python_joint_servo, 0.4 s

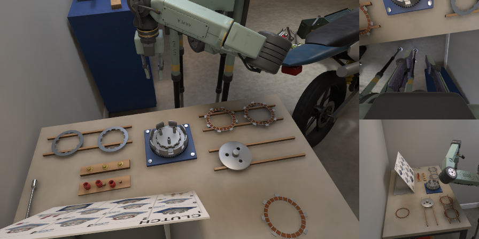R joints -33 106 54 131 53 103 66, 445 -177 169, 0 -1 -100, 9 -100 1, 31. Torso joints 618. Base. Camera 1059 -29 661, -63 -7 -77, -7 100 -4
arm.servo_j([-0.573, 1.857, 0.937, 2.293, 0.929, 1.805, 1.154])
arm.gripper.move(0.031)
torso.move(0.618)
base.move(0.000, 0.000, 0.000)

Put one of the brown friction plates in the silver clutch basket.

arm.servo_j([-0.985, 1.825, 0.945, 2.425, 0.924, 1.755, 1.407])
arm.gripper.move(0.027)
